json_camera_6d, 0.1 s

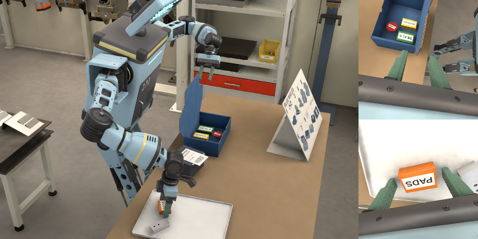R -58 334 1638, -19 85 48, 16 51 -84, 86. L 131 -212 2152, -22 95 -22, -95 -16 28, 40. Base. Camera 1148, 0 -86 -51
{"right": {"position": [-0.058, 0.334, 1.638], "rotation": [0.968, 0.078, 0.237, 0.165, 0.514, -0.842], "gripper": 0.086}, "left": {"position": [0.131, -0.212, 2.152], "rotation": [-0.229, -0.265, -0.937, -0.949, -0.155, 0.276], "gripper": 0.040}, "base": [0.000, 0.000, 0.000]}

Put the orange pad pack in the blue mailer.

{"right": {"position": [-0.058, 0.333, 1.638], "rotation": [0.968, 0.082, 0.239, 0.165, 0.509, -0.845], "gripper": 0.046}, "left": {"position": [0.131, -0.212, 2.152], "rotation": [-0.229, -0.266, -0.936, -0.949, -0.155, 0.276], "gripper": 0.040}, "base": [0.000, 0.000, 0.000]}
